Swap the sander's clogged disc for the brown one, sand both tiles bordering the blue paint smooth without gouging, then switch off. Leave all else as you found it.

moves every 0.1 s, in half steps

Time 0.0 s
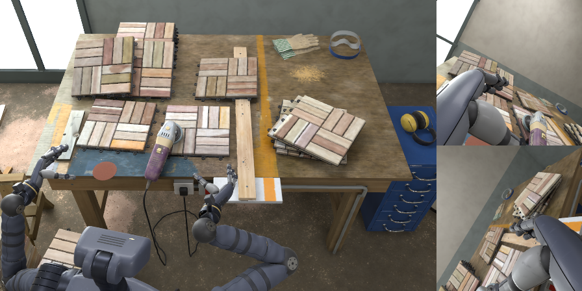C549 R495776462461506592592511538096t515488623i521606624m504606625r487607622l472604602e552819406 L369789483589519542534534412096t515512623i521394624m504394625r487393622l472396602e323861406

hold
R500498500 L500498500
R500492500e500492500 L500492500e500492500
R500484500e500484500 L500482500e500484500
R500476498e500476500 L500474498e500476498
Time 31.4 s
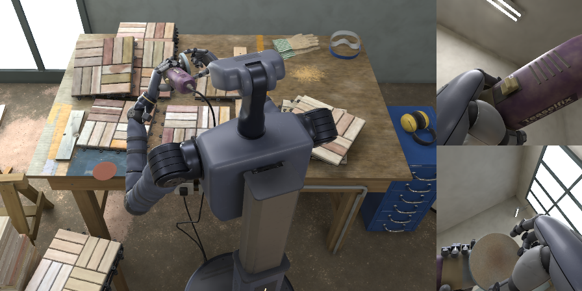C549 R472750569416489446462441572059t515496624i516596625m506544575r490540566l479539560e568795519 L466740545592490538524591466041t515491625i520432624m505436625r487431622l470407607e432802451

R491498491
R491498491
R495498493
Ri499500500
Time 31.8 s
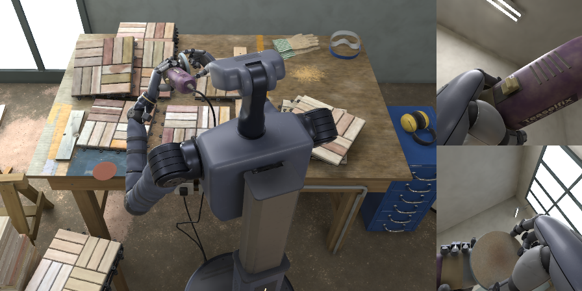C549 R471750569416489447462441572059t515496624i515597625m506544575r490540566l479539560e566795519 L466740545592490538524591466042t515491625i520432624m504436625r487431622l470407607e432802451

Ri500498500
Rt500502500
Rt500503500i500497501
Rt500507501i500491502m500500499r500500499
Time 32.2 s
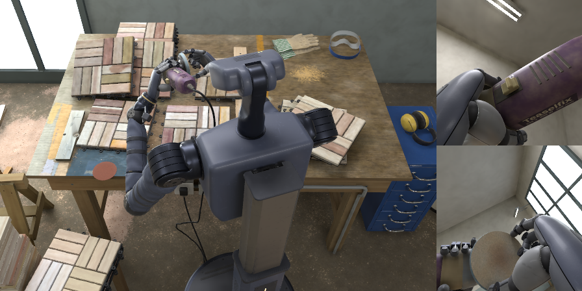C549 R470750569416489447462441572057t515498625i515596625m506544575r490540566l479539560e566795519 L466740545592490538524591466041t515491625i520432624m504436625r487431622l470407607e432802450

Rt500514501i500483501m500500497r500500497l500500498
Rt500524500i501473500l500500497
Rt501532497i502465496m500500497r500500497 Lm500506498r500507499l501501500
R499498494500498500500t499491499i500506499m500500502r500500502l500500502 Lt500474499i500508498m500506497r500505499l502509503
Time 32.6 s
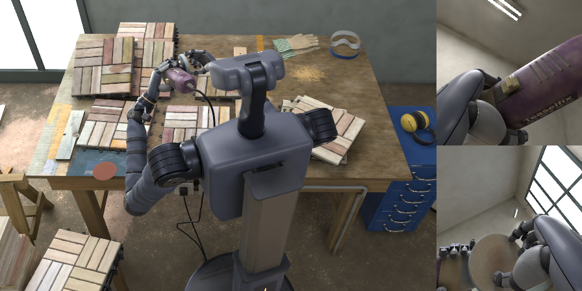C549 R471750569416488447463441572028t516521625i514583626m506544572r491540564l479539557e566795519 L466740545592491538524591465041t518491625i520432624m504437625r487432622l471408607e432802450

Rt500482500r500500502l500500502
Rt499478500i501514499 Lr501503499l501508502
Rt500491499i501509499l500500501 Lt502473499r501506498l501505501
R502498496t500498498i500502498
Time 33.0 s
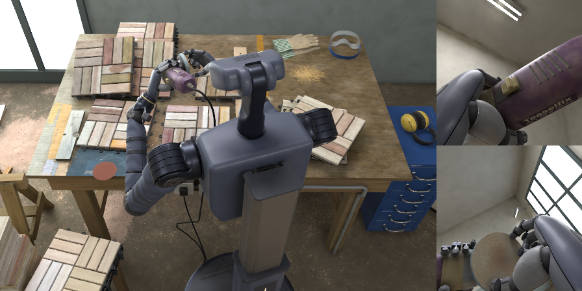C549 R470750569416488447462442572050t515504625i515592625m506544574r491540566l479539559e566795519 L466740545592491538524591466042t515492625i520433624m504436625r487431622l472412608e432802450

Rt500504500i500495500 Lt503473499l500504501
Rt500514500i500483501m500500497r499501498l500501498
Rt499500499i500496499m501500500r500501501l501500500
Rt500498497i500497496m500500501
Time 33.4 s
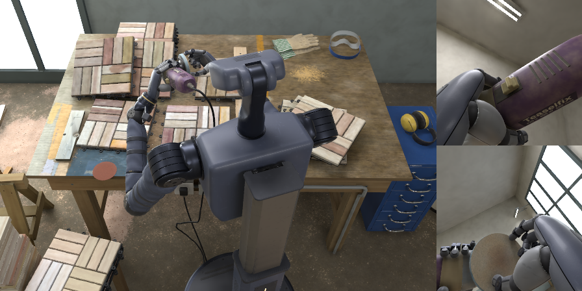C549 R471750569416488447463442572039t515512624i515587625m506544573r490540565l479539558e566795519 L466740545592490538524591465042t516492625i520433624m504437625r487432622l472413608e432802450

Rt500499499i500497500m500500501r500500501l500500501 Lt500473499r501505499l501505501
Rt501513501i501485502m500500498r500500498l500500498
Rt502523500i502475501m500500497r500500497
Rt501515500i501480500m500500497r500500497l501500497
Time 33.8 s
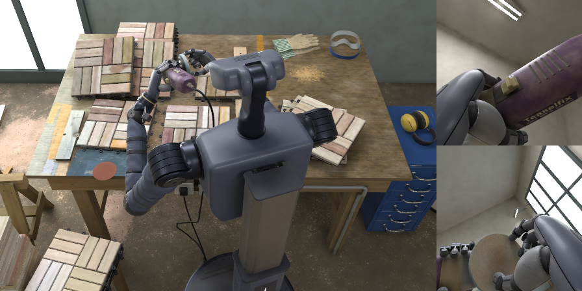C549 R471750569416488447463442572032t516518624i515585625m506544572r490540564l479539558e566795519 L466740545592491538524591465042t516492625i520433624m504437625r487432622l472414609e432802450

Rt501516497i502474496m500500497r500500497l501500497
Rt501514497i503472495m500500497r500500497
Rt501512497i503472494m500500497r500500497l500500498
Rm500500497r500500497l500500498
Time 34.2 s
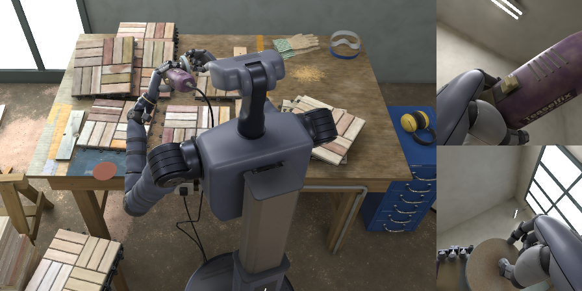C549 R471750570416488448463442572009t517537621i516577625m506544569r491540561l479539555e566795519 L466740545592491538524590464042t518492625i520433624m504437625r487433622l472416609e431802449

Rt500502499m500500497l500500498
Rm500500497r499501497l500501498 Lr500503499l501502500
Rt500499500m500500497l500501498
Rm500500497
